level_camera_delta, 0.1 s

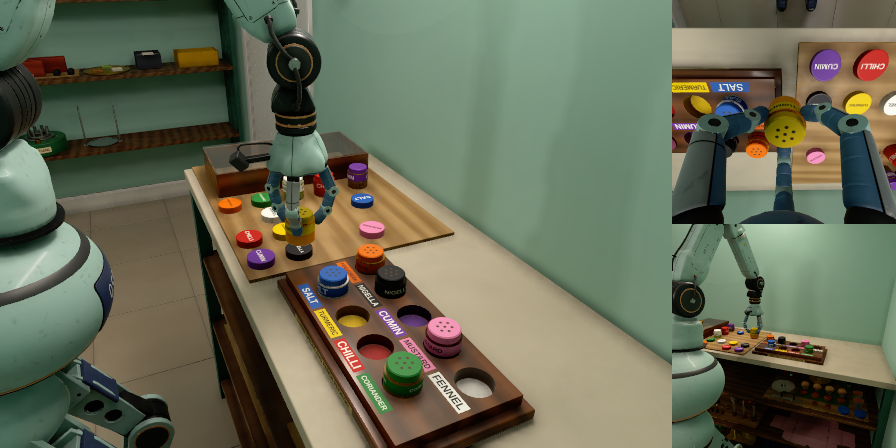R -57 376 714, 0 100 1, 11 -1 99, 41, tips 0 -28 146, 26 14 146, -25 14 146. Base. Camera 494, 0 47 88, 100 0 0

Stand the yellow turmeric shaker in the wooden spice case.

R525500456499500500485t500518493i476487488m525486487
